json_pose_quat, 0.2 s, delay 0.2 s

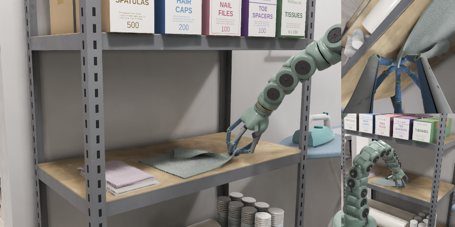R 560 -12 976, 59 3 -81, 81 -12 58, 5, tips 0 -9 189, 11 -4 190, 5 7 190, -5 7 190, -6 -2 190. Camera -379 970 1329, 79 -59 -16, -60 -80 0
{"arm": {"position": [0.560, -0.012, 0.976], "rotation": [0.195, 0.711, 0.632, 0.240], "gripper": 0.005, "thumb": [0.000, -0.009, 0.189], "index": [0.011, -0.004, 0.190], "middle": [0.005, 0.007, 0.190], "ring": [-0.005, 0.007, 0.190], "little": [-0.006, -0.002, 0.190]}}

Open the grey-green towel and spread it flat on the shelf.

{"arm": {"position": [0.560, -0.029, 0.984], "rotation": [0.196, 0.710, 0.632, 0.240], "gripper": 0.067, "thumb": [0.000, -0.039, 0.192], "index": [0.037, -0.012, 0.191], "middle": [0.023, 0.032, 0.191], "ring": [-0.023, 0.032, 0.192], "little": [-0.037, -0.012, 0.192]}}
